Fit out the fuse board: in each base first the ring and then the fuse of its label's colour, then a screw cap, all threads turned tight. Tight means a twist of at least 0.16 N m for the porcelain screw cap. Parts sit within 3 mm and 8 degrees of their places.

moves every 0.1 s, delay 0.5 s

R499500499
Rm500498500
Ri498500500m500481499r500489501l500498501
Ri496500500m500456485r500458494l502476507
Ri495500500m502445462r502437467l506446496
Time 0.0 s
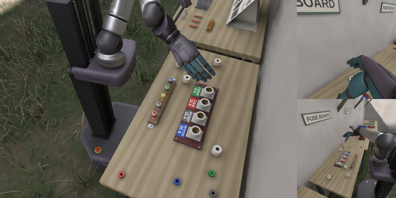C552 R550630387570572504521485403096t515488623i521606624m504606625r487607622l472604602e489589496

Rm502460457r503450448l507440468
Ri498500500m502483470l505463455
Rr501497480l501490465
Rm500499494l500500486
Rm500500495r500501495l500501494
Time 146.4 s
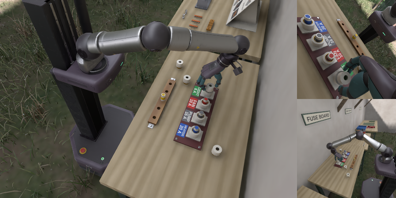C552 R574693416521598501402521495043t516518624i524576625m506575626r490540566l478539560e508614403

R499499500500504500500t499505500i500495500m500495500
R499499500500509500500t499510500i500490500
R499499501500521500500t500505500i500495500m500494500
R499500501500534500500t500504500i500499500m500494500
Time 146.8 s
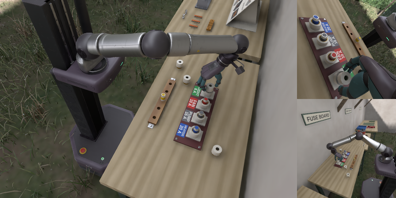C552 R575692416521598503403521485043t516518624i524576625m506575626r490540566l478539560e508618398

R499500502500551500500t501504499i499497499m500498499
R500500502500565500500t502512497i499493498m500495497r500500497l501500497
R500500502500574500500t502514496i499491498m500494497e485499479
R500499501500578500500r500500497
R501499501501579500500t501515496i498491498m500493498r500500497l501501497
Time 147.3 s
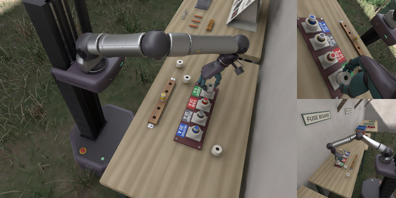C552 R575692416521598501402521493032t515523625i524570626m506571626r490540566l478539560e508619398

R501499501501580500500
R501499501501580499500t502517496i498490498m500493498r500500497l500500498
R501499500500580499500t503519495i499489498m500492498r500501497l500500498
R501499500500580499500t503520494m500491497l500500498
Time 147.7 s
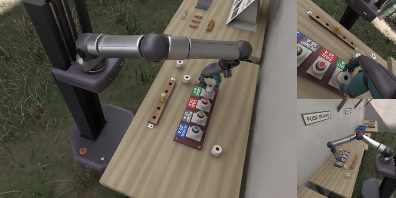C552 R575693416519598491411521541030t515525624i524570625m506569625r490540565l479539558e506619395

R501499499500580500500r500501497l500501498
R501499499500580500500l500501498
R500499498500580499500
R500499498500580499500i498490497r500501499l500501499
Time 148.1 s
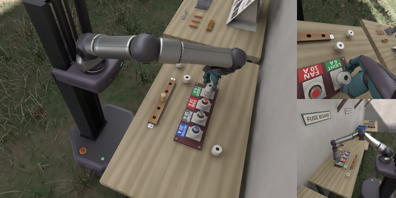C552 R575693416506598480472521593030t514525624i524570625m506569625r490540561l479540555e498613388

R499499498500580499500
R499499498500579499500
R498499498499578500500t505521495r499501499
R498499498499578500500e516491589
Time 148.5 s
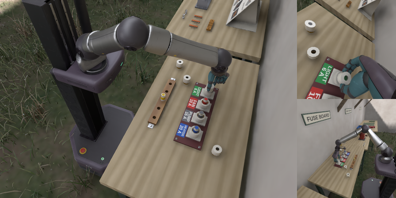C552 R575693416486598483560522577029t514524624i525569625m506569625r490541557l478541552e489599391

R498498499499578500500
R497498499499579500500
R497498499498580500500
R497498500498580501500
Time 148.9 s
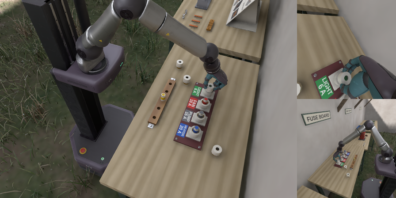C552 R575693416478598500598522504029t513525624i524568625m506569625r490542556l478542551e487585412

R497498500498580501500
R497498501499580501500
R497498501499579501500
R497498502500573501500
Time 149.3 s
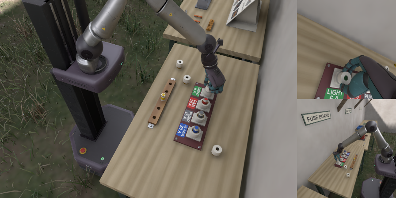C552 R575693416484598515576522438029t514525624i524569625m506569625r489542556l478542551e491584437

R498498502500566501500
R498498502500562501500
R498499502500560501500t507520494i498489497r500501500
R498499503501558501500
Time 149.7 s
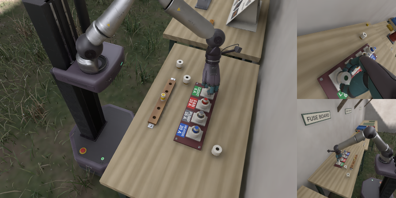C552 R574693416503598522492522403029t514525624i524569625m506569625r489542556l478542551e498592451

R498499503501555501500
R498499502501551500500t512520494
R499499502501546500500
R499499501501540500500t516520495m499489497e507511489
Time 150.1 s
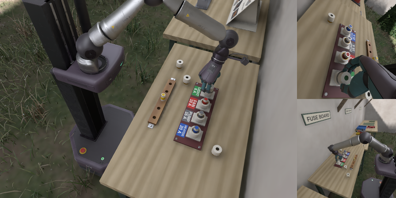C552 R575693416515598515433522429029t512525624i524569625m506570625r489542556l478542551e506602453

R498499500501534501500t518519495i496488497e510521507
R499499502501526500500e511528522
R499499502501517500500
R499499500
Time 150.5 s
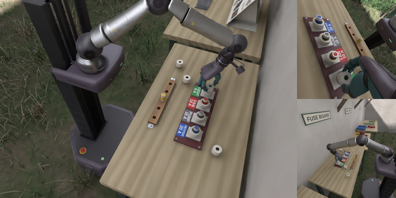C552 R575693416521598502403521487028t508526623i525568625m506570625r490543556l478542551e511608449

Rt515521493m500491497
hold
hold
hold
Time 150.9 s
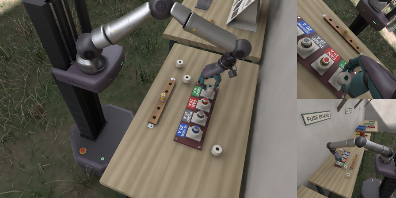C552 R574693416520598494405520524029t511525624i524568625m506569625r490543556l478542551e514613449

R498498499t509513497i498493498m500495498
Rt502502500i500499500m500499500
Rt500498500i500502500m500502500
Rt501496500i500503500m500504500
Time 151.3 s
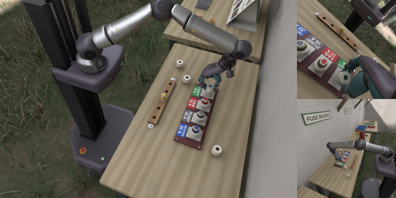C552 R575693416519598493407520531028t511526624i524569625m506568625r490543556l478542551e515617452

Rt502494500i500506500m500506500r500499501l500499501
R499499500t504494500i499505500m500506500r500500503l500500503
Rt503497500i499502500m500503500r500499504l501498505
Rr500499503l501499503
R498498500500499500500t501495501i500505500m500504500r500497504l501498504
R497491502500495500500i500505500r500498504
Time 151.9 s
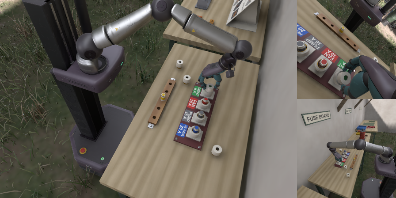C552 R575693416519598493407521532035t511522624i525572625m506572625r490543556l478542551e515617452

R495484505500488500500l501499503
R491482512500472499500t501499500r500500502e488486524
R486484519500455499500r500500502l500500501
R483489525499442500500
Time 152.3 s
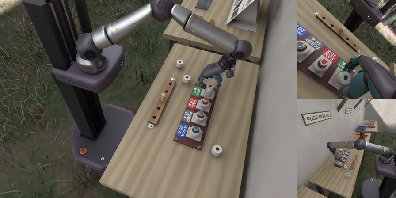C552 R575693416519598493408521532043t514518624i524575625m506576625r490542560l478540555e515617452

R481492528499436500500
R481495528499435501500
R481496528500434501500
R482498529500434501500
